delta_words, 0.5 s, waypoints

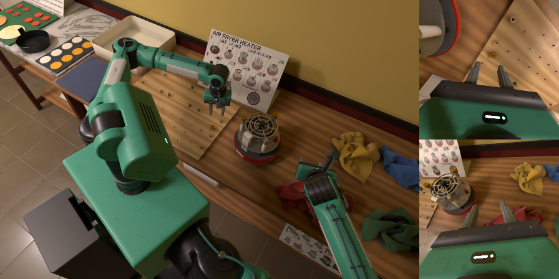R 357 786 466, 23 59 77, 96 0 -29, 52. L 41 895 791, -1 100 0, -99 0 15, 41. Base. Camera 1887, 1 81 58, 100 -1 0

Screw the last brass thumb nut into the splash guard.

R right 0 tipaway 0 L left 18 down 79 away 11 ccw 16 B500500500
